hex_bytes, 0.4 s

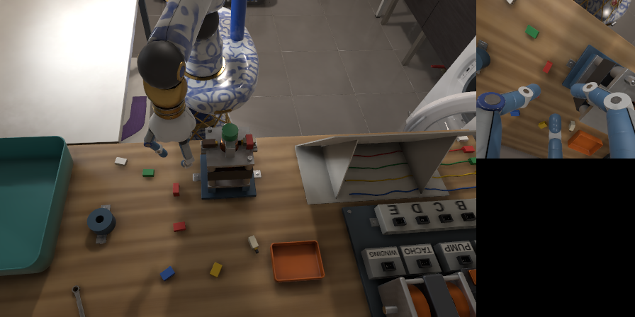R -102 606 385, 0 100 -1, 100 0 10, 46, tips 0 -31 147, 27 15 147, -27 15 147. Camera 789, 5 85 52, 100 -6 0

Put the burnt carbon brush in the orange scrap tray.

942ACE6D0800800800AC4800800800800800800800800800
